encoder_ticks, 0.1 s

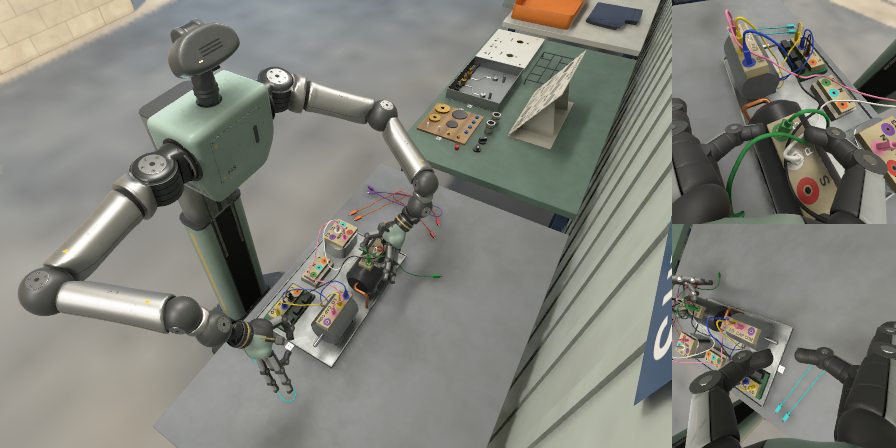R joints 81 86 -87 116 -47 10 -168, 521 -322 249, 40 49 -77, 42 -85 -32, 22, tips 0 -21 129, 23 101 131, 0 19 130, -23 103 129. L joints 71 35 -88 73 -68 39 100, 510 80 140, -35 -70 -62, -89 46 -2, 40, tips 0 30 130, 23 -102 129, 0 -27 130, -23 -102 130. Torso joints 820. Base. Camera 905 -640 1247, -38 54 -75, 84 55 -4
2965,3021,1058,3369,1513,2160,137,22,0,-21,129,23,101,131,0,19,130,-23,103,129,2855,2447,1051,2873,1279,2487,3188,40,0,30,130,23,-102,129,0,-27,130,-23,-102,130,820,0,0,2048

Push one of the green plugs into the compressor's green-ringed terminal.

2965,3022,1058,3370,1513,2160,137,22,0,-20,129,23,104,128,0,19,130,-23,103,128,2868,2401,1009,2776,1252,2596,3098,23,0,21,129,23,-102,129,0,-20,131,-23,-103,129,820,0,0,2048
